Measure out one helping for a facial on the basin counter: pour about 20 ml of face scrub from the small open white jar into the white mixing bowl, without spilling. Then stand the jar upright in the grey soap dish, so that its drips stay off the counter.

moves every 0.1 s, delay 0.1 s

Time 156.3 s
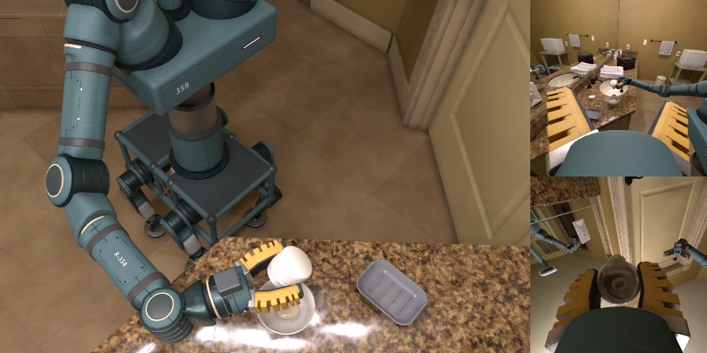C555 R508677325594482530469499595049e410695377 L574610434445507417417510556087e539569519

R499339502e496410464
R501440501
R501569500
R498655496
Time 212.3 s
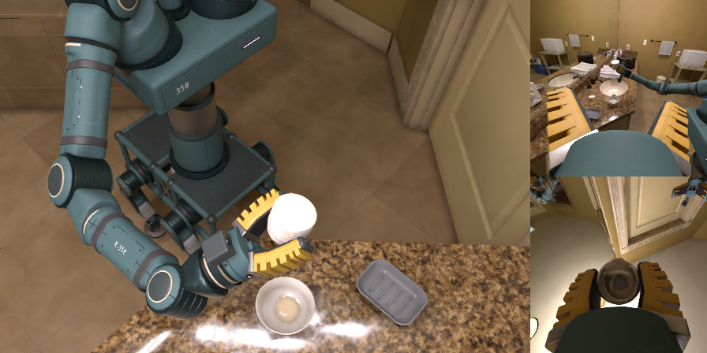C555 R507642326580445526469500595049e414691374 L574610434445507417418511556087e540568519

hold
hold
hold
hold
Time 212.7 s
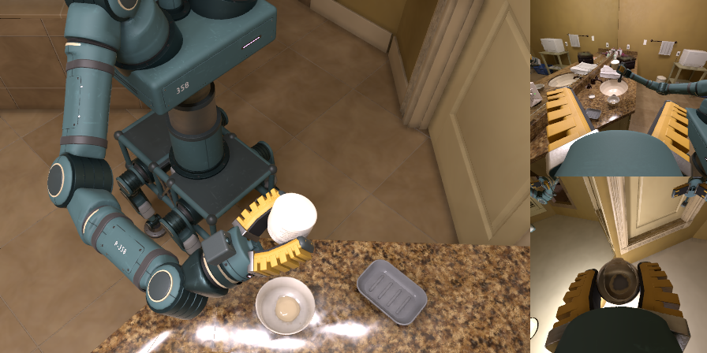C555 R507642326580445526469500595049e414691374 L574610434445507417418511556087e539568519

hold
hold
hold
hold
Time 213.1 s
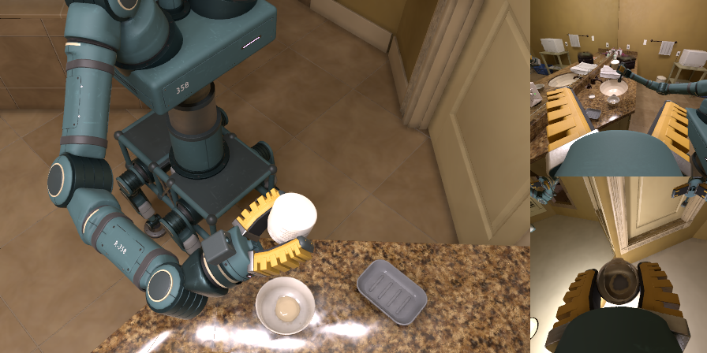C555 R507642326580445526469500595049e414691374 L574610434445507417418511556087e539568519

hold
hold
hold
hold
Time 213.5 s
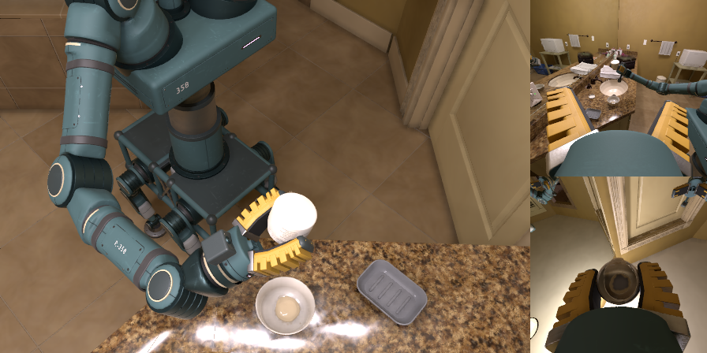C555 R507642326580445526469500595049e414691374 L574610434445507417418511556087e539568519

hold
R500560499
R500619499
R500579500
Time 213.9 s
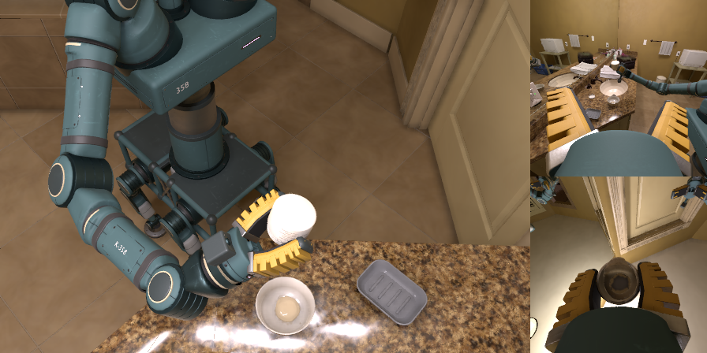C555 R507649326580446526469501595049e415693376 L574610435445507417418511556087e540568519

R501458501
R500370501
R500344503e492438462
R501358502e515448470
